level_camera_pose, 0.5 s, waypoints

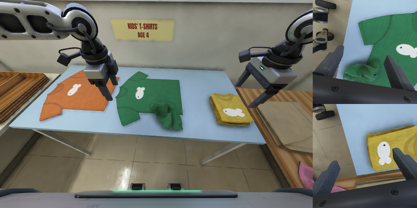R 331 278 270, 0 100 1, 3 -1 100, 96. L -171 279 293, 0 100 0, 0 0 100, 74. Base. Head 0 52. Camera 530, 0 78 62, 100 0 0
R583570318500600501503499600096 L457570323500600500500500600074 B500500500 E500500

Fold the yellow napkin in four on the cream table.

R582570318 B500500598
